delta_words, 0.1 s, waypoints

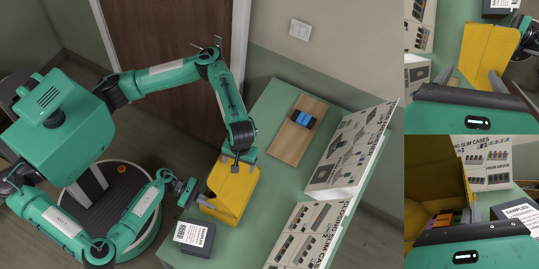R -6 1452 516, 89 18 -42, -43 -1 -90, 2. L 85 1281 599, 0 100 -4, -92 2 40, 85. Base. Camera 1567, -3 87 49, 100 3 0

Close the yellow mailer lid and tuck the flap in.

R right 1 down 3 near 1 tipaway 1 tipleft 1 close 2 L left 32 down 61 away 7 tipaway 2 cw 3 open 5 B500500500
